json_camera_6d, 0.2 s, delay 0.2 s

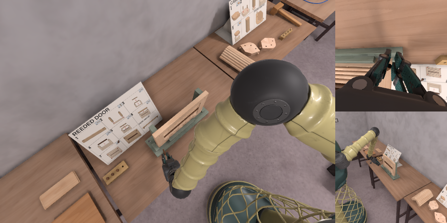R -7 250 834, -25 -19 95, -94 27 -19, 12. Base. Camera 952, -3 -39 -92
{"arm": {"position": [-0.007, 0.250, 0.834], "rotation": [0.221, 0.945, 0.242, -0.943, 0.270, -0.194], "gripper": 0.012}, "base": [0.000, 0.000, 0.000]}

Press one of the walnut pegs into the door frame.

{"arm": {"position": [0.007, 0.236, 0.864], "rotation": [0.559, 0.794, 0.239, -0.796, 0.594, -0.113], "gripper": 0.000}, "base": [0.000, 0.000, 0.000]}
